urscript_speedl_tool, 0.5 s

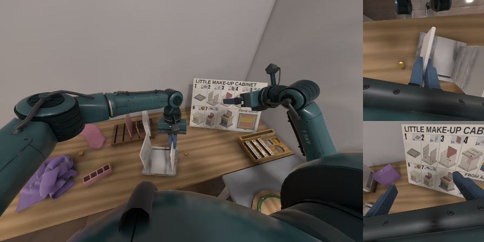R 237 285 430, -28 56 78, 94 1 34, 110. L -38 441 305, -2 95 -30, -100 -1 5, 6. Base. Head -15 44. Camera 587, 0 69 72, 100 0 0

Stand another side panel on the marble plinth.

speedl(in_tool([0.000, 0.000, 0.000, 0.00, 0.00, 0.00]), a=5) # right
rq_move(0) # right
speedl(in_tool([-0.006, 0.002, 0.021, 0.02, 0.00, -0.01]), a=5) # left
rq_move(254) # left
set_base([0.000, 0.000, 0.000])
set_head([0.00, 0.00])
